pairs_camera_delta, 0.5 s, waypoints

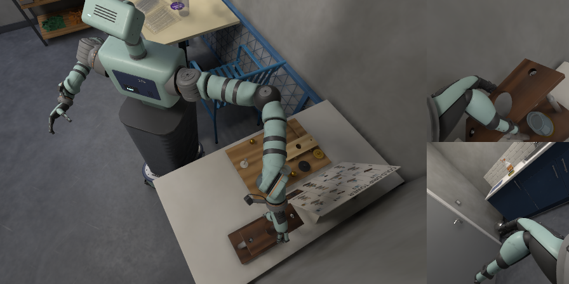R -705 -75 1063, 48 82 -31, -86 51 1, 81, tips 13 -10 103, 18 89 104, 3 90 105. L 198 288 776, -5 49 87, -46 -79 42, 75, tips 14 3 104, 18 -85 105, 4 -84 105. Base. Camera 1115, 3 -48 -88

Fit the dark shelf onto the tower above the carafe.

R: position x=+0 y=+0 z=+0 rotation rx=-0.1 ry=+0.0 rz=+0.0 | L: position x=-1 y=+6 z=+12 grip=-15 thumb thumb_x=+0 thumb_y=-35 thumb_z=-2 index index_x=-1 index_y=+25 index_z=+3 middle middle_x=-1 middle_y=+14 middle_z=+0 | base forward=+0 left=+0 turn_left=+0.0
